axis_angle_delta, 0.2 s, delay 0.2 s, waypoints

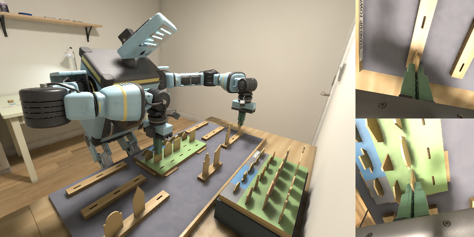R 447 -105 78, 0 0 -100, 100 1 0, 2. L 578 385 91, 0 0 -100, -100 -1 0, 2. Base. Camera 885 -500 444, -61 71 -36, 75 66 3

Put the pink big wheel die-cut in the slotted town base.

right position: 0.0 0.0 -0.2; rotation: 0.26 -0.26 0.93 0.5; gripper: 0.0
left position: 0.0 0.0 0.4; rotation: -0.34 -0.58 -0.75 0.5; gripper: 0.0
base: 0.0 0.0 0.0
